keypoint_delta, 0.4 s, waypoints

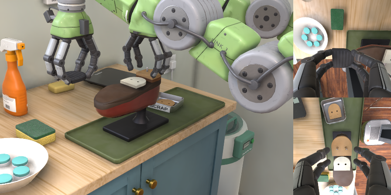R 16 356 1074, 0 100 0, 77 0 -63, 60, tips 19 -38 146, 18 38 147, -18 39 147, -18 -40 147. L -156 324 908, 0 100 0, 66 0 75, 43, tips 19 29 146, 18 -30 146, -18 -30 146, -18 29 146. Base. Camera 530, 2 38 92, 100 -5 0

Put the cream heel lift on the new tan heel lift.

R470510465496499505500500495t500499500i500501500m500501500r500501500 L499500499490501489510501512t498465485i507552469m507552469r507449471 B500500500
